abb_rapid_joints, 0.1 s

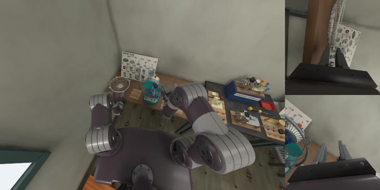R joints -21 -1 80 98 32 -87 128, 475 -161 347, 98 -21 -1, -13 -62 77, 40. L joints 18 82 46 54 -15 -82 -91, 553 288 45, 98 5 -18, 18 1 98, 22. Torso joints 798. Base. Camera 12 10 901, 54 7 -84, 12 -99 0
T_ROB_R: MoveAbsJ [-20.6,-1.3,79.7,98.4,32.5,-87.0,127.9], vmax, fine, tool0;
T_ROB_R: g_MoveTo 39.8;
T_ROB_L: MoveAbsJ [17.8,81.9,46.1,53.9,-14.8,-81.5,-90.5], vmax, fine, tool0;
T_ROB_L: g_MoveTo 22.3;
Set_torso [798.3];
Set_base [0.0,0.0,0.0];

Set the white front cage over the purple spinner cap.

T_ROB_L: MoveAbsJ [17.7,82.3,45.5,53.5,-14.7,-80.8,-90.3], vmax, fine, tool0;
